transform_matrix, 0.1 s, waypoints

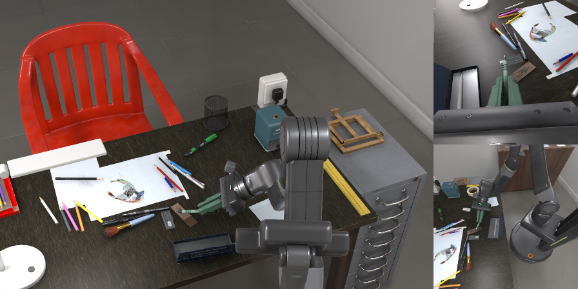R 364 368 814, -35 75 -56, 90 43 1, 7. Camera -790 -95 2129, 71 26 -65, 37 -93 3
matrix: -0.249 0.904 -0.348 0.364 0.503 0.428 0.751 0.368 0.828 0.011 -0.561 0.814; gripper: 0.007

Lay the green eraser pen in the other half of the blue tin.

matrix: -0.294 0.854 -0.429 0.323 0.480 0.520 0.706 0.340 0.827 0.002 -0.563 0.811; gripper: 0.000
